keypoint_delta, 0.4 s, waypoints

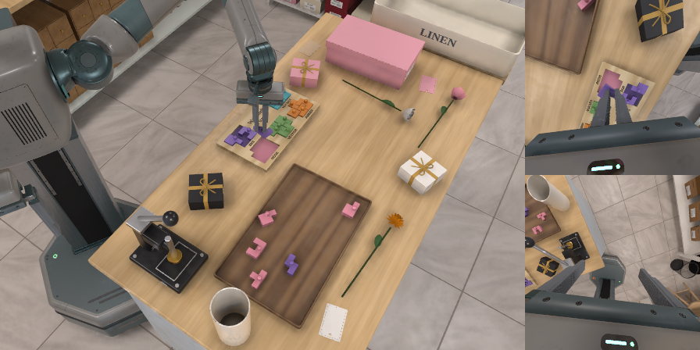R -453 740 363, 0 100 0, -89 0 -45, 128. L -7 1011 883, 0 100 0, -100 0 6, 12. Base. Camera 1142, 0 82 57, 100 0 0

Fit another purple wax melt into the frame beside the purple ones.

R500500500500500500500500500 L453502549509501515488501486 B500500500
